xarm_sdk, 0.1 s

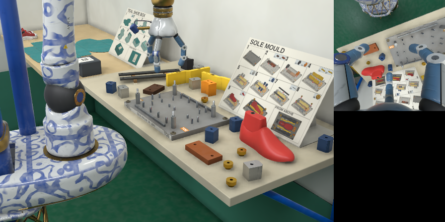R 380 102 1092, -1 1 -100, 58 81 0, 96, tips 0 -57 147, 48 28 147, -48 28 147. Base. Camera 3 -1143 1487, 27 88 -40, 95 -30 -1
arm.set_servo_cartesian([379.7, 101.6, 1091.8, 179.9, -0.6, 144.4])
arm.set_gripper_position(577)
arm.move_thumb(0.0, -57.1, 146.8)
arm.move_index(48.2, 28.1, 146.8)
arm.move_middle(-48.2, 28.1, 146.8)
base.move(0.0, 0.0, 0.0)

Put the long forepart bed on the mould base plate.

arm.set_servo_cartesian([412.6, 62.0, 1069.6, 179.8, 0.1, 134.4])
arm.set_gripper_position(522)
arm.move_thumb(0.0, -59.1, 146.8)
arm.move_index(47.2, 27.1, 146.8)
arm.move_middle(-47.2, 27.1, 146.8)
